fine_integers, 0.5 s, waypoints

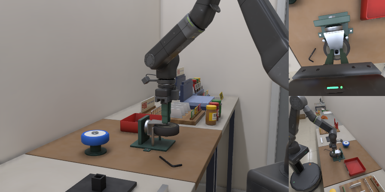R 552 147 106, -1 0 -100, 63 -78 -1, 19. Base. Camera -367 689 375, 88 -43 -17, -44 -90 -1
55238,14654,10589,-29576,-10477,75,1872,0,0,0

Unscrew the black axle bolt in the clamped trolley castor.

55204,14648,10596,-28871,-12336,-28,0,-4,12,0
